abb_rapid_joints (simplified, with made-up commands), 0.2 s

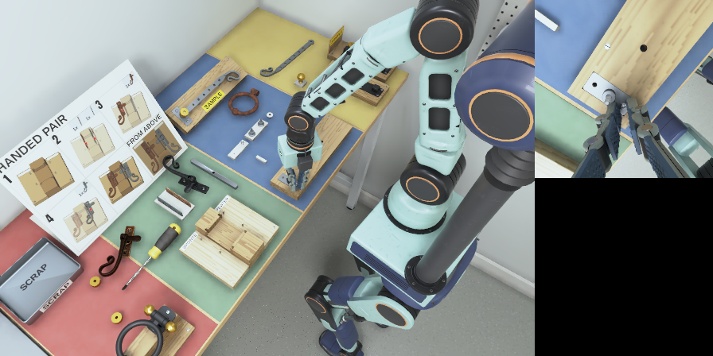R joints -7 9 14 140 -4 32 56, 309 101 43, -1 0 -100, -53 -85 1, 12. Torso joints 363. Base. Camera -68 633 1045, 37 -41 -83, -74 -67 -1
MoveAbsJ [-6.5,9.3,13.9,140.1,-4.2,31.5,55.9], v10, fine, tool0;
g_MoveTo 12.2;
Set_torso [363.2];
Set_base [0.0,0.0,0.0];

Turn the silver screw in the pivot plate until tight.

MoveAbsJ [-2.7,9.2,17.6,140.5,-5.7,31.4,30.6], v80, fine, tool0;
g_MoveTo 22.6;
Set_base [0.0,0.1,0.0];
